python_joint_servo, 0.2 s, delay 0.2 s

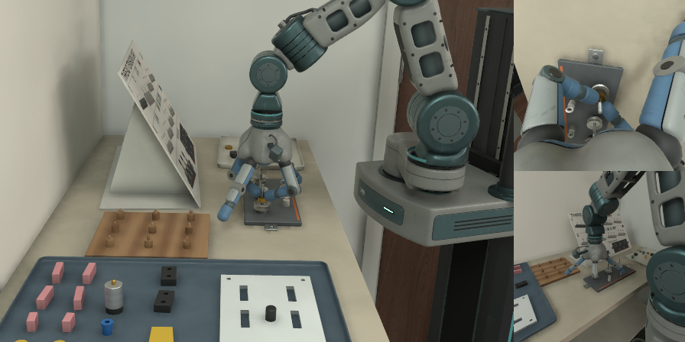R joints -68 90 13 122 0 45 33, 423 33 27, 0 0 -100, 58 -82 0, 10, tips 0 -14 128, 126 0 136, 0 15 128, -127 0 135. Torso joints 545. Base. Camera 873 1170 504, -34 -89 -32, -94 34 4
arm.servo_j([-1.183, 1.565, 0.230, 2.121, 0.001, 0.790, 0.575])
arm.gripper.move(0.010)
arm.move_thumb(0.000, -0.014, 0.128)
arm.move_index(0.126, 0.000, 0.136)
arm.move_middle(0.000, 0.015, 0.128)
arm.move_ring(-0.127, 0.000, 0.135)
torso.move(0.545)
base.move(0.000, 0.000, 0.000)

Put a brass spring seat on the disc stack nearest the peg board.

arm.servo_j([-1.182, 1.563, 0.248, 2.128, 0.001, 0.765, 0.575])
arm.gripper.move(0.000)
arm.move_thumb(0.000, -0.011, 0.125)
arm.move_index(0.126, 0.000, 0.137)
arm.move_middle(0.000, 0.009, 0.123)
arm.move_ring(-0.128, 0.000, 0.135)
